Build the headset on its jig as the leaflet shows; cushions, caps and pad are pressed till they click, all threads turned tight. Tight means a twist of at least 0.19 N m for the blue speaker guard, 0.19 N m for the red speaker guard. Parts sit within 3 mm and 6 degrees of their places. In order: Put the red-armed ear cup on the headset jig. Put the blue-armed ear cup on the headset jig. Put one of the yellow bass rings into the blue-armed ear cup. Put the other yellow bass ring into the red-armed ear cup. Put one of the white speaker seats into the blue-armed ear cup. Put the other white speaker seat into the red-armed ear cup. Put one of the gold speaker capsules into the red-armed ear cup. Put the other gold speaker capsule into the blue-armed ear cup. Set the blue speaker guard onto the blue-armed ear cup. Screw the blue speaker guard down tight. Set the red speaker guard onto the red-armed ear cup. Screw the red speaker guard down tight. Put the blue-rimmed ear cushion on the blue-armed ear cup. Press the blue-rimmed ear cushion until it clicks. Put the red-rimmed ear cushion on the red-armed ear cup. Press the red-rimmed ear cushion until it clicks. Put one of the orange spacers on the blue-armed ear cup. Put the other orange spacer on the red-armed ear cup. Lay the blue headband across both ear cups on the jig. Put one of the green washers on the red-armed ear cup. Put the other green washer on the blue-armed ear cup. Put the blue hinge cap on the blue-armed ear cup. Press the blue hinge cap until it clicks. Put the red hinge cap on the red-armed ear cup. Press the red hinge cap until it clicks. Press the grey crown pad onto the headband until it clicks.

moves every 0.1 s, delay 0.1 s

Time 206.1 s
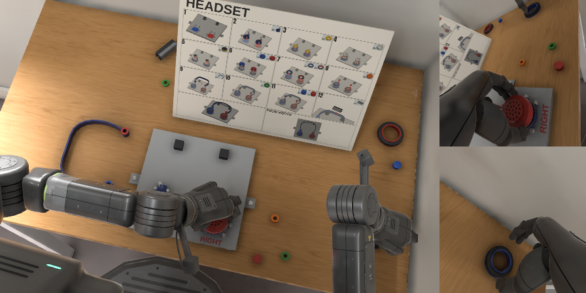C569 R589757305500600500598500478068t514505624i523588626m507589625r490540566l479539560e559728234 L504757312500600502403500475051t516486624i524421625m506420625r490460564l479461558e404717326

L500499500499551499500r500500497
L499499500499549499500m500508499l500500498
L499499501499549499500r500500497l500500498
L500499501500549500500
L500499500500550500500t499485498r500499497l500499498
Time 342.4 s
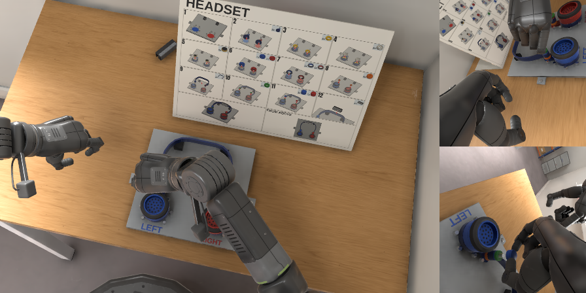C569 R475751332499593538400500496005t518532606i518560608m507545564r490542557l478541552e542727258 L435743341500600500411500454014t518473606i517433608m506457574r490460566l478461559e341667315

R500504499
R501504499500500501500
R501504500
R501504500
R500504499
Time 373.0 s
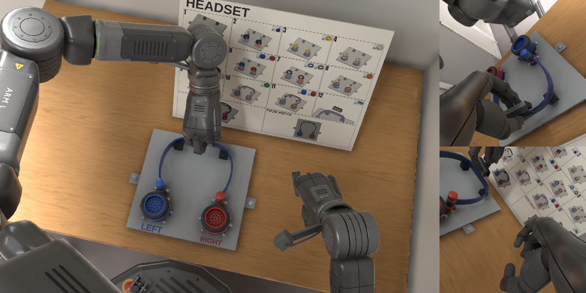C569 R547744316500600500478500598017t517524606i517569608m506543574r490541566l478539559e559728223 L497750355514599497521500598014t515470624i524442626m507439625r490458556l478458551e430676365

L499502498500498500500
L499502498500498500500
L499503499500498500500
L499503499500498500500
L499502499500498500500
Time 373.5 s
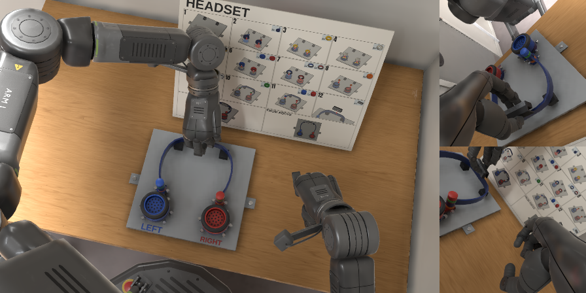C569 R547744316500600500478500598017t517524606i517569608m506543574r490541566l478539559e559728223 L497752354513599497517500598014t515470624i524442626m507439625r490458556l478458551e429677365

L500502499500498500500
L500502499500498500500t502483495r499499499
L500502499501498500500
L500502499501498500500
L499502499500498500500
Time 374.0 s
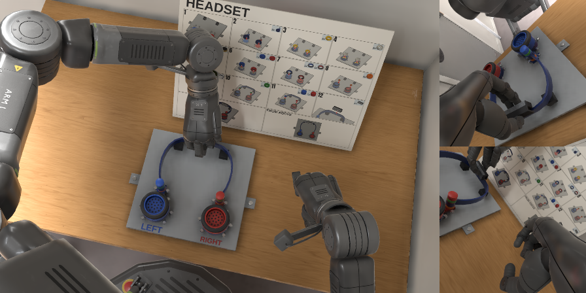C569 R547743316500600500478500598017t517524606i517569608m506543574r490541566l478539559e559728223 L497753354513599498514500599014t516470624i524442626m507439625r490457556l478458551e428678365

L499502499500498499500
L499503499500497500500
L499504499
L499505499500498500500
L499507500500498500500
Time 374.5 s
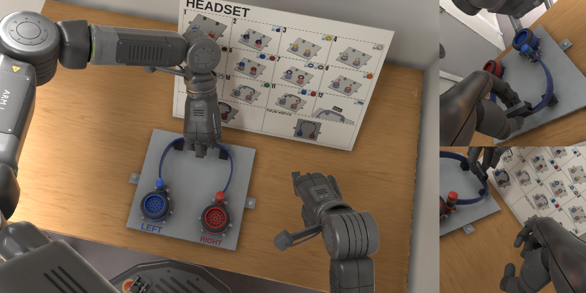C569 R547743316500600500478500598017t517524606i517569608m506543574r490541566l478539559e559728223 L497753354514599499510499599014t515469624i524443625m507439625r489457556l478458551e427678365

L499508500500498500500
L500499500500500500500
L500499500500500500500
L500500500
hold
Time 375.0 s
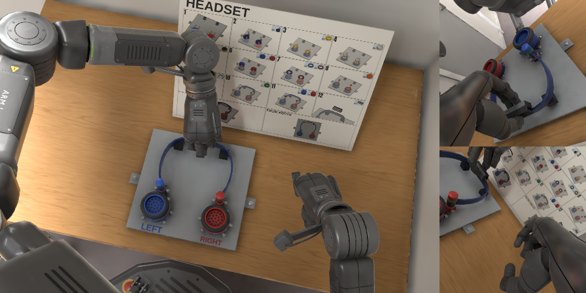C569 R547744316500600500478500598017t517524606i517569608m506543574r490541566l478539559e559728223 L497753354514599499509500600014t515470624i524442625m507439625r489457556l478458551e427678365

hold
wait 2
L499497499499499500500t503483495i499509497m499508497
L499493499
L499490499
L499490499
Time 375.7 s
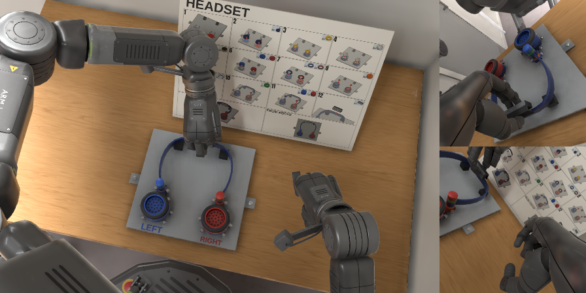C569 R547744316500600500478500598017t517524606i517569608m506543574r490541566l478539559e559728223 L497752354514599498508500600014t516470624i524442626m506440625r489457556l478458551e426677365

L499493499
hold
hold
hold
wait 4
L500501499
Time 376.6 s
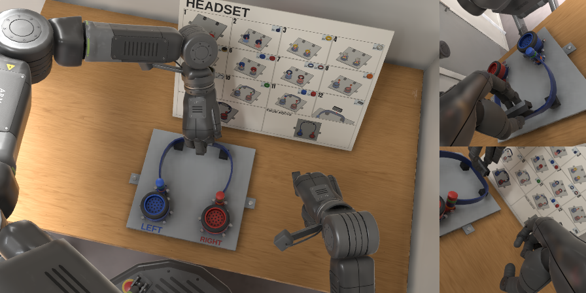C569 R547744316500600500478500598017t517524606i517569608m506543574r490541566l478539559e559728223 L497750354514599498508500600014t516470624i525442626m506440625r489457556l478458551e425677365

L500503499501501501500
L500505499
L500505499
L500505499500501500500
L500504499500502500500
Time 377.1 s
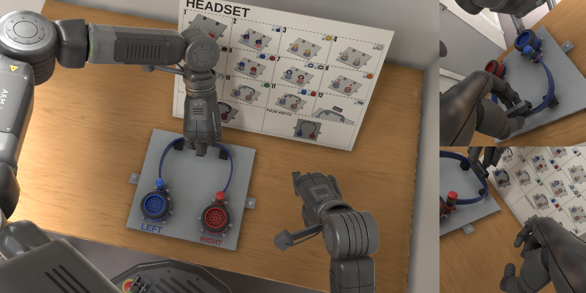C569 R547744316500600500478500598017t517524606i517569608m506543574r490541566l478539559e559728223 L497753354513599499510500600014t516470624i525442626m506440625r489457556l478458551e427678365

L499504499500502500500
L499505499
L499506499500501500500
L499508499500502500500
L499510500
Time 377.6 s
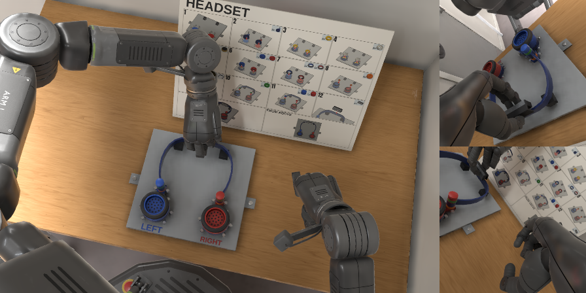C569 R547743315500600500478500598017t517524606i517569608m506543574r490541566l478539559e559728223 L497754354514599499512500599014t516470624i525442626m506440625r489457556l478458551e428679364

L500499500500500500500m499506498
hold
hold
hold
hold
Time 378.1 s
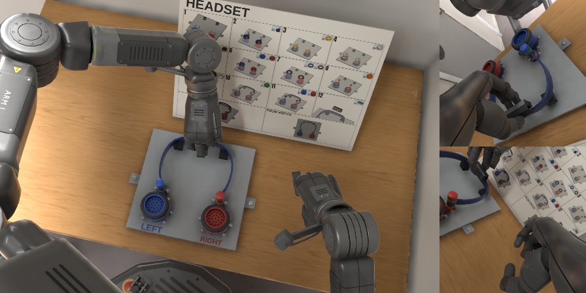C569 R547743316500600500478500598017t517524606i517569608m506543574r490541566l478539559e559728223 L497754355514599498512500599014t516470624i525442626m506440625r489457556l478458551e427679364

hold
L499499499
L499500499
L499501499t501482494
L500502499
L500502499
L500502499
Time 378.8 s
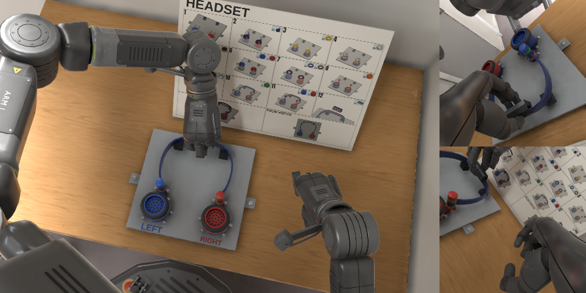C569 R547744316500600500478500598017t517524606i517569608m506543574r490541566l478539559e559728223 L497755354514599498512500599014t516470624i525442626m506440625r489457556l478458551e428680364

L500501499
L500501499
L500502499
L500502499
L500502499
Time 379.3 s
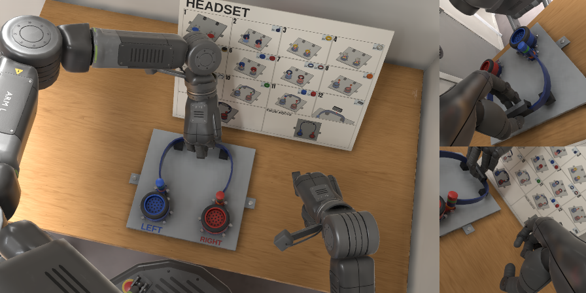C569 R547744316500600500478500598017t517524606i517569608m506543574r490541566l478539559e559728223 L497756354514599498512500599014t516470624i525442626m506440625r489457556l478458551e428680364

L500501499
L500502499
L500502499
L500502499
hold
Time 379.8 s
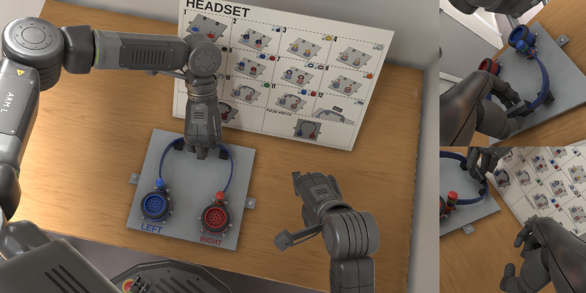C569 R547744316500600500478500598017t517524606i517569608m506543574r490541566l478539559e559728223 L497757354514599498512500599014t516470624i525442626m506440625r489457556l478458551e428681364

L500501499
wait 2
L499499499
L499500499
L499499499
L500498500
L500499501
hold
L501499499t500483494i497510496m500506497
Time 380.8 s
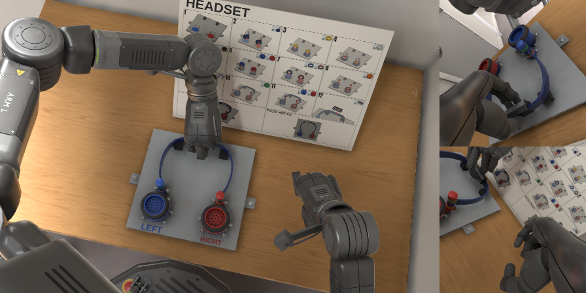C569 R547743316500600500478500598017t517524606i517569608m506543574r490541566l478539559e559728223 L497757355514599498512500599014t516470624i525442626m506440625r489457556l478458551e428681364

L501499498
L501500499
hold
L500500500
L500501500
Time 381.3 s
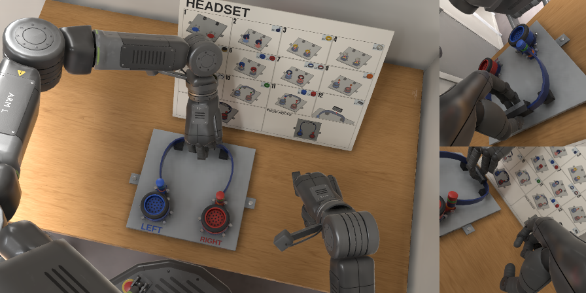C569 R547743316500600500478500598017t517524606i517569608m506543574r490541566l478539559e559728223 L497757355514599498512500599014t515470624i523442625m506440625r489457556l478458551e429681364

L500501499
L501501499
L500501500
hold
L500502500
hold
L500503500
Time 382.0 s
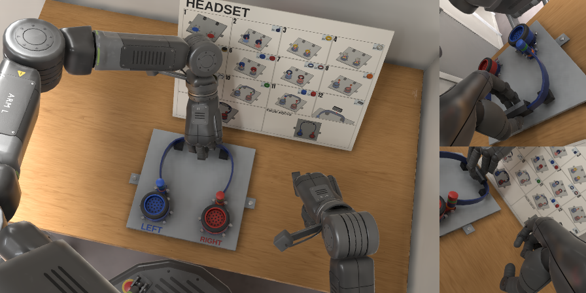C569 R547743316500600500478500598017t517524606i517569608m506543574r490541566l478539559e559728223 L497758355514599498512500599014t515470624i523442625m506440624r489457556l478458551e429682364

L500502500500501501500
hold
L500501499499500500500
L500499500500500500500
hold
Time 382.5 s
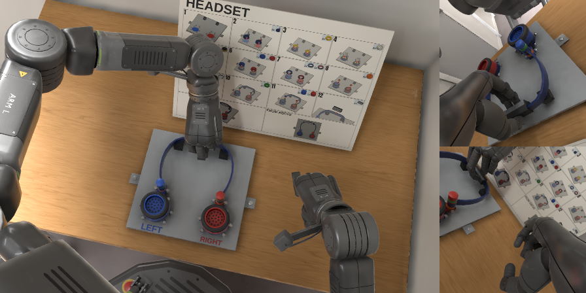C569 R547743316500600500478500598017t517524606i517569608m506543574r490541566l478539559e559728223 L497758354513599497513501599014t515470624i523442625m506440624r489457556l478458551e429682364

L500500500501500500500
hold
hold
L500499499500500500500
hold
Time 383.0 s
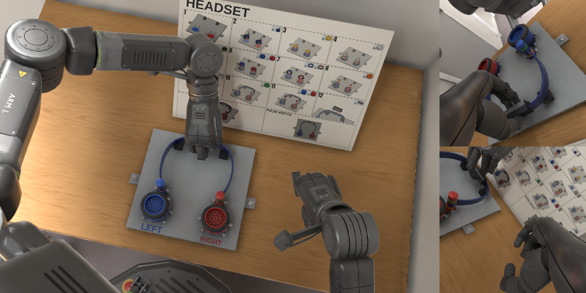C569 R547743316500600500478500598017t517524606i517569608m506543574r490541566l478539559e559728223 L497758354513599498513501599014t515470624i523442625m506440624r489457556l478458551e429682364

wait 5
Lt501483495m500505499
Lt501488497i499507498m500504499
Lt500496499i500502499m500501499
Lt500501500i500499500m500499500
Lt500501500i500498500m500498500
Lt500502500i500498500m500498500
Lt500502500i500498500m500498500
Lt500506500i500492500m500494500r500501502l500501501
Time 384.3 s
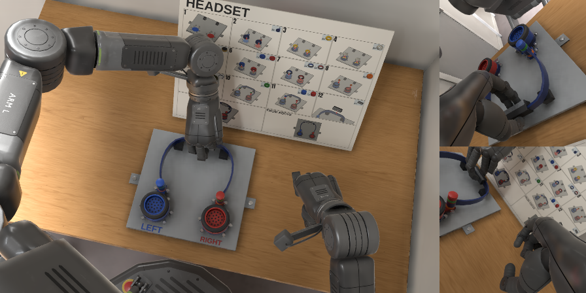C569 R547744316500600500478500598017t517524606i517569608m506543574r490541566l478539559e559728223 L497758354513599498513500599019t515473624i524439625m506437625r489457556l478458551e429682364

Lt500504500i500491500r500502504l501502503
Lt500502500i500493500m500495500r501503505l501503504
Lr500501506l501501505
L499496499r500500504
L498486499500499501500r500500504l500500503
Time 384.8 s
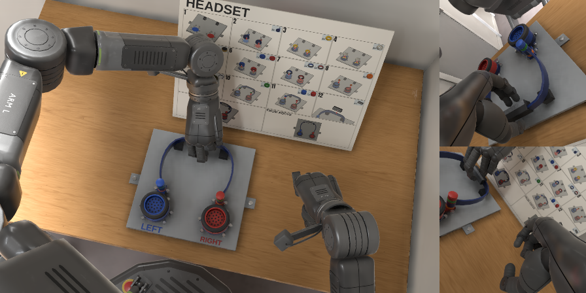C569 R547744316500600500478500598017t517524606i517569608m506543574r490541566l478539559e559728223 L497757354513599498513501599030t515476624i524431626m506431625r490459563l479461557e429682364

L495476499501497502500
L484475497501487502500r500500502l500500502
L471480495500476502500
L462487493499469503500r500500501e440487496
L461493492499467503500e439487491
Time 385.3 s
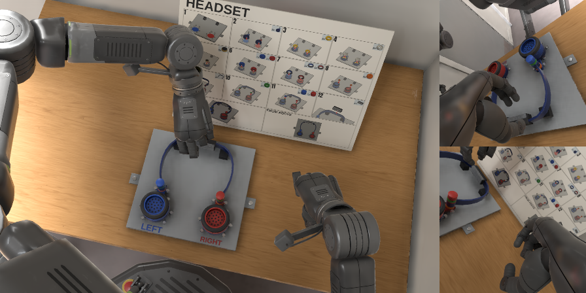C569 R547743316500600500478500598017t517524606i517569608m506543574r490541566l478539559e559728223 L487748353509600502484500599030t515476624i524431626m506431625r490459565l478461559e411676364

L462496492499467502500e440489486
L462497493499467502500e441490481
L462496493498467502500
L462497492498466502500
L463497492498467502500
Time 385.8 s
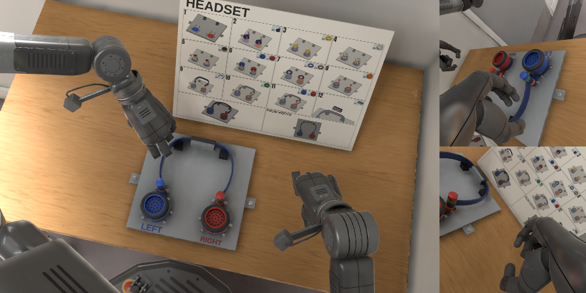C569 R547743316500600500478500598017t517524606i517569608m506543574r490541566l478539559e559728223 L467746350504600503432500573030t515476624i524431626m506431625r490460566l478461559e382670354

L463496493498467502500
L463497494497466501500
L463497493497466501500
L462497493498467501500
L462497493499467500500e465482453
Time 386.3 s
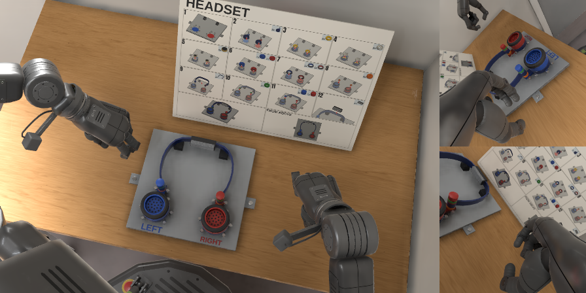C569 R547743316500600500478500598017t517524606i517569608m506543574r490541566l478539559e559728223 L446745347500600500401500517030t515476624i524431626m506431625r490460566l478461559e359662335

L463497493500468500500e470482452
L466497493500469500500e475484453
L470497494500472500500
L474497496500475500500
L478498497500480501500
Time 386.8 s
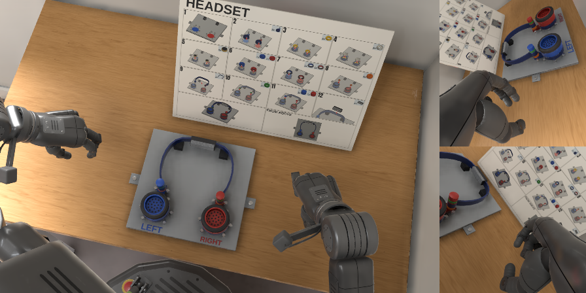C569 R547743315500600500478500598017t517524606i517569608m506543574r490541566l478539559e559728223 L431744344501600501404501471030t515476624i524431626m506431625r490460566l478461559e347654312

L482498498499484500500
L487499498499489500500
L491499498500492501500
L496499499
L499499500
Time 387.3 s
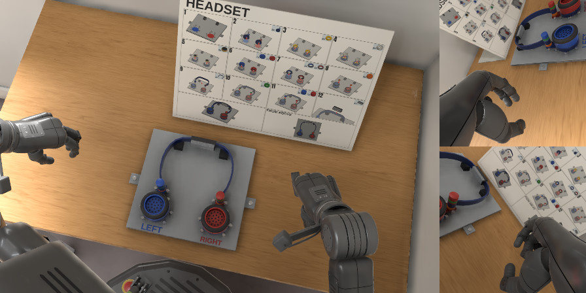C569 R547743315500600500478500598017t517524606i517569608m506543574r490541566l478539559e559728223 L424743343500600501412501453030t515476624i524431626m506431625r490460566l478461559e344654302

hold
hold
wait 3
L503499501
hold
hold
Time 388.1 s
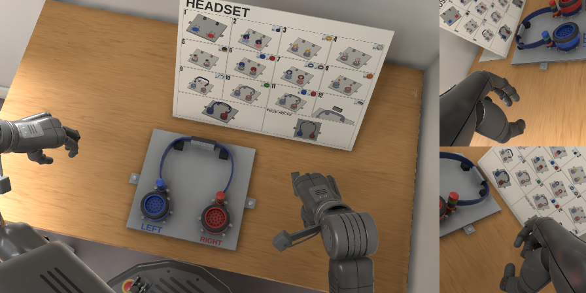C569 R547743315500600500478500598017t517524606i517569608m506543574r490541566l478539559e559728223 L424743343500600500411500454030t515476624i524431626m506431625r490460566l478461559e344654302

hold
hold
hold
hold
hold
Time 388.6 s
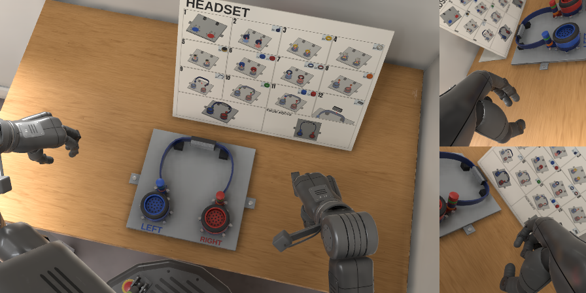C569 R547743315500600500478500598017t517524606i517569608m506543574r490541566l478539559e559728223 L424743343500600500411500454030t515476624i524431626m506431625r490460566l478461559e344654302

hold
hold
hold
hold
hold
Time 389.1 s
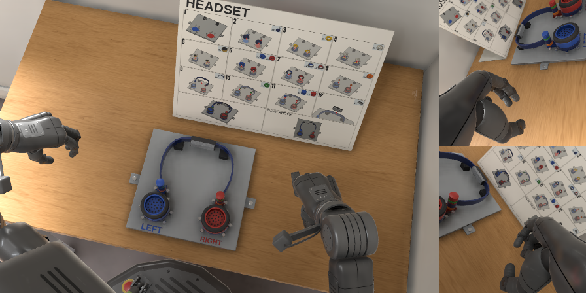C569 R547743315500600500478500598017t517524606i517569608m506543574r490541566l478539559e559728223 L424743343500600500411500454030t515476624i524431626m506431625r490460566l478461559e344654302

done
